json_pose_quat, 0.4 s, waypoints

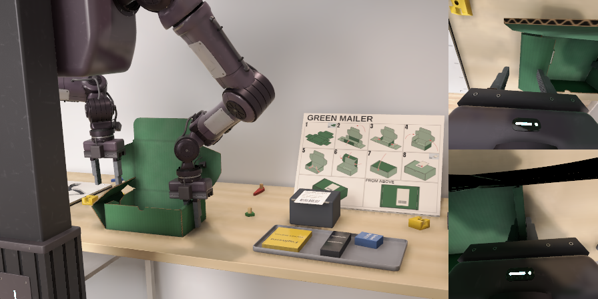R 359 -132 15, 0 -5 -100, 1 -100 5, 12. L 354 134 117, 3 -3 -100, 1 -100 3, 59. Base. Camera -894 -745 492, 91 37 -19, 37 -93 -3
{"right": {"position": [0.359, -0.132, 0.015], "rotation": [0.027, 1.000, 0.007, 0.001], "gripper": 0.012}, "left": {"position": [0.354, 0.134, 0.117], "rotation": [0.013, 1.000, 0.005, 0.017], "gripper": 0.059}, "base": [0.000, 0.000, 0.000]}

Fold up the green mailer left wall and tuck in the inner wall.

{"right": {"position": [0.357, -0.133, 0.009], "rotation": [0.042, 0.999, 0.006, 0.001], "gripper": 0.009}, "left": {"position": [0.354, 0.113, 0.118], "rotation": [0.027, 0.999, 0.006, 0.017], "gripper": 0.087}}
